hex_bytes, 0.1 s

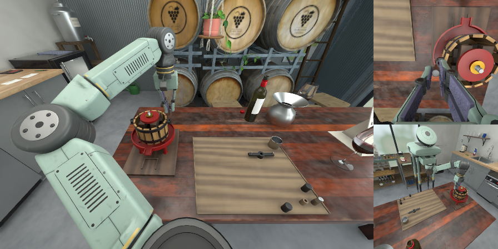R -76 295 470, 1 100 0, -100 1 0, 14. Base. Head 0 40. Camera 554, 0 64 77, 100 0 0

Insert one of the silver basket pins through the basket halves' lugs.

7FA806806800800800F1C800800800800800
